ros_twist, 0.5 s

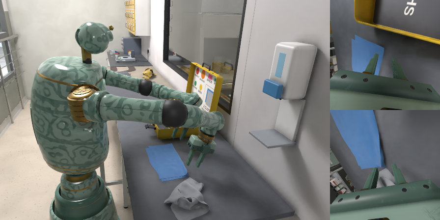R 505 -251 56, -34 0 -94, 94 0 -34, 39. L 512 -5 55, -35 1 -94, 94 0 -35, 38. Base. Camera 145 -1063 663, 25 89 -38, 97 -26 3

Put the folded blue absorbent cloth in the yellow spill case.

right_twist: {linear: {x: -0.002, y: -0.001, z: 0.082}, angular: {x: 0.00, y: -0.26, z: 0.00}}
right_gripper: {position: 0.044}
left_twist: {linear: {x: -0.002, y: 0.000, z: 0.081}, angular: {x: 0.00, y: -0.26, z: 0.00}}
left_gripper: {position: 0.044}
cmd_vel: {linear: {x: 0.000, y: 0.000}, angular: {z: 0.000}}
